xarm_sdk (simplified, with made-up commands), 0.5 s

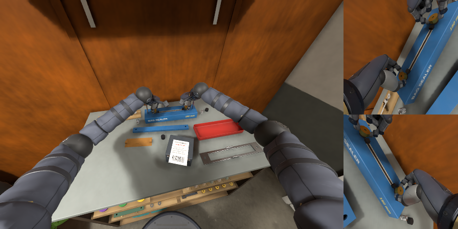R 714 -96 71, 14 -14 -98, 84 55 4, 11, tips 16 29 124, 15 66 125, 7 44 70, -9 40 62, -21 39 56. L 681 108 73, 11 16 -98, -95 31 -5, 10, tips 13 -29 124, 16 -64 125, 6 -44 70, -10 -40 62, -21 -39 56. Base. Head 0 43. Camera 133 0 546, 73 0 -68, 0 -100 0
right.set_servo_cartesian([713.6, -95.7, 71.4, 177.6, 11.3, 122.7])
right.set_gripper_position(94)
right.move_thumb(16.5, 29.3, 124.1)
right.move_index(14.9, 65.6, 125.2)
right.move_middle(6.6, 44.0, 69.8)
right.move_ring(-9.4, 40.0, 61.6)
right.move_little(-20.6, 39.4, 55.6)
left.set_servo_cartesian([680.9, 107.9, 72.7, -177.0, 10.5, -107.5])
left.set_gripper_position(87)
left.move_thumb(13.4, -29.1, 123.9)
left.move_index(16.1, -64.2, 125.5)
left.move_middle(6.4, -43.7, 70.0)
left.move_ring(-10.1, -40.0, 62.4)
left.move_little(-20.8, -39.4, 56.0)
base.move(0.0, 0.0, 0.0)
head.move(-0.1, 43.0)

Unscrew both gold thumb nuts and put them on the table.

right.set_servo_cartesian([713.6, -98.0, 72.2, 177.1, 10.8, 164.4])
right.set_gripper_position(0)
right.move_thumb(15.5, 44.2, 119.1)
right.move_index(17.3, 50.0, 120.4)
right.move_middle(6.7, 44.1, 63.9)
right.move_ring(-10.3, 40.8, 56.9)
right.move_little(-20.9, 40.6, 51.5)
left.set_servo_cartesian([681.0, 107.0, 73.8, -176.7, 11.0, -66.0])
left.set_gripper_position(0)
left.move_thumb(16.6, -45.7, 118.5)
left.move_index(18.3, -46.8, 119.6)
left.move_middle(6.5, -43.7, 66.0)
left.move_ring(-10.0, -40.8, 57.8)
left.move_little(-20.9, -39.7, 53.2)
head.move(0.1, 43.0)
